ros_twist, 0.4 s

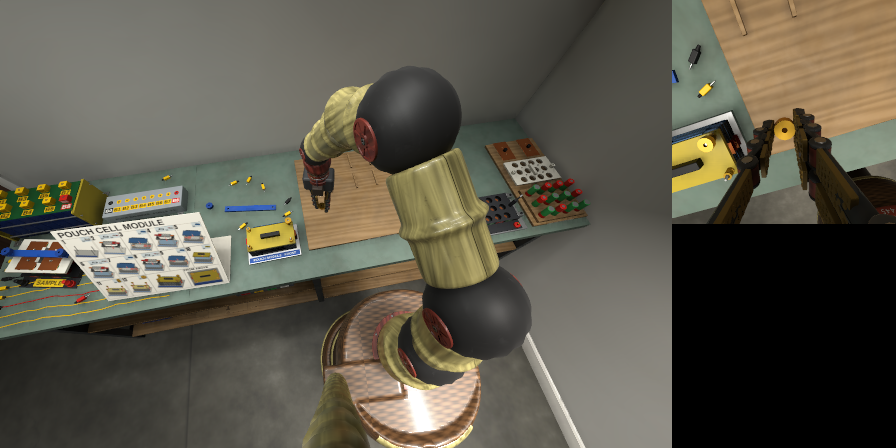R 516 193 155, 1 -1 -100, -17 -99 1, 22. Camera 40 188 942, 45 -4 -89, -9 -100 0

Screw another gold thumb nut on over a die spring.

twist: {linear: {x: -0.160, y: 0.213, z: -0.002}, angular: {x: 0.00, y: 0.00, z: 0.85}}
gripper: {position: 0.016}
